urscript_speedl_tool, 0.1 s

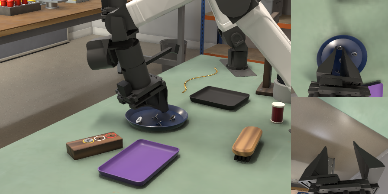R -40 329 1470, 2 100 -2, 7 -2 -100, 75. L 40 424 1105, 26 95 17, 59 -1 -81, 17. Camera 448, 0 34 94, 100 1 0

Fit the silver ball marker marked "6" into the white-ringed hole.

speedl(in_tool([0.000, 0.000, 0.000, 0.00, 0.00, 0.00]), a=5) # right
rq_move(0) # right
speedl(in_tool([-0.089, 0.021, -0.159, 0.29, -0.27, -0.53]), a=5) # left
rq_move(230) # left
